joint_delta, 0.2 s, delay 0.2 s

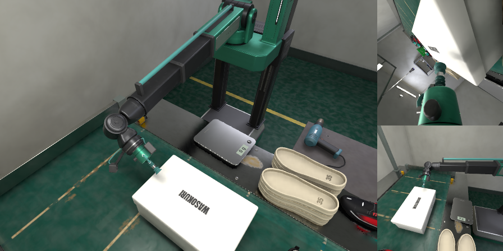R joints -4 86 194 194 60 -84 17, 912 228 935, 0 86 -51, -32 -48 -81, 40. Torso joints 600. Camera 1179 543 1547, -56 -42 -71, -60 80 0

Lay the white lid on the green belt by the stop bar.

R409552509509163494638500
